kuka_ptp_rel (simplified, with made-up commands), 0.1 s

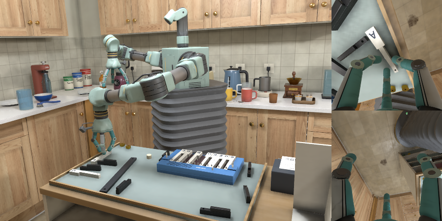R joints 102 56 -79 126 -118 128 117, 375 -253 277, 0 0 -100, 0 100 0, 142, tips 0 -82 147, 71 41 147, -71 41 147. L joints 80 43 -94 95 -128 95 -16, 516 244 46, 1 0 -100, 76 -65 1, 28, tips 0 22 146, 19 -11 147, -19 -11 146. Torso joints 427. Base. Camera 618 1488 505, -30 -93 -23, -95 32 -4

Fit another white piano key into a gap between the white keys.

L: PTP_REL {A1 -0.55, A2 -0.06, A3 0.15, A4 -0.59, A5 0.41, A6 -0.53, A7 -0.34}
L: GRIP(28.5)
